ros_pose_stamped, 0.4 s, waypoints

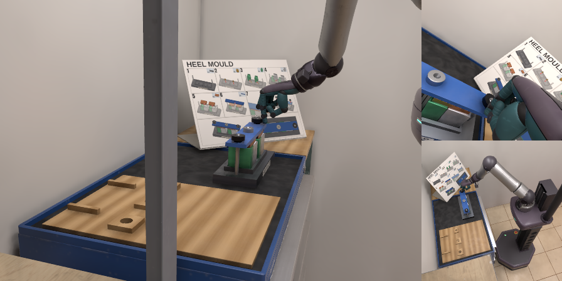R 493 -398 124, 26 -4 -97, 96 -14 26, 0, tips 21 44 80, 18 44 123, 6 43 75, -10 40 66, -22 39 60. Base. Camera 253 762 357, 32 -91 -25, -94 -34 3
pose: {position: {x: 0.4931, y: -0.3982, z: 0.1236}, orientation: {x: 0.751, y: 0.648, z: 0.086, w: 0.099}}
gripper: {position: 0.0000}
thumb: {thumb_x: 0.0212, thumb_y: 0.0439, thumb_z: 0.0803}
index: {index_x: 0.0179, index_y: 0.0439, index_z: 0.1228}
middle: {middle_x: 0.0061, middle_y: 0.0434, middle_z: 0.0747}
ring: {ring_x: -0.0098, ring_y: 0.0403, ring_z: 0.0663}
little: {little_x: -0.0224, little_y: 0.0388, little_z: 0.0599}
base: {forward: 0.0000, left: 0.0000, turn_left: 0.000}

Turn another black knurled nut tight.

pose: {position: {x: 0.5124, y: -0.3793, z: 0.1227}, orientation: {x: 0.750, y: 0.648, z: 0.085, w: 0.099}}
thumb: {thumb_x: 0.0208, thumb_y: 0.0437, thumb_z: 0.0805}
index: {index_x: 0.0169, index_y: 0.0497, index_z: 0.1248}
middle: {middle_x: 0.0063, middle_y: 0.0437, middle_z: 0.0748}
ring: {ring_x: -0.0098, ring_y: 0.0402, ring_z: 0.0668}
little: {little_x: -0.0224, little_y: 0.0388, little_z: 0.0598}
base: {forward: -0.0001, left: 0.0000, turn_left: 0.000}
